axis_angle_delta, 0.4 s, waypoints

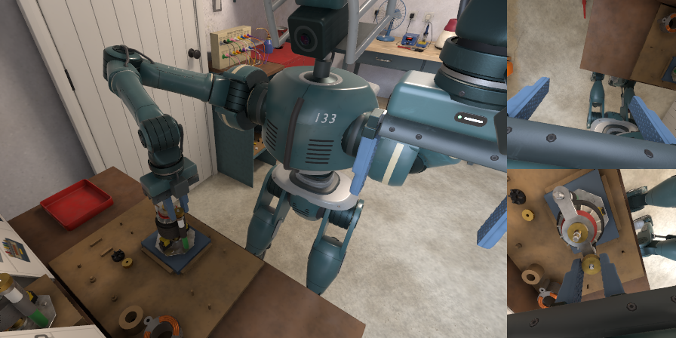R 378 -162 177, 0 0 -100, -99 17 0, 24. L 380 258 448, 0 0 -100, 0 -100 0, 110. Base. Camera 635 229 640, -65 -45 -61, -58 82 1

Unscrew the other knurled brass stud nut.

right position: 0.1 -0.1 0.0; rotation: 0.00 -0.01 1.00 55.2; gripper: 1.3
left position: 0.0 -0.1 0.0
base: 0.0 0.0 0.0
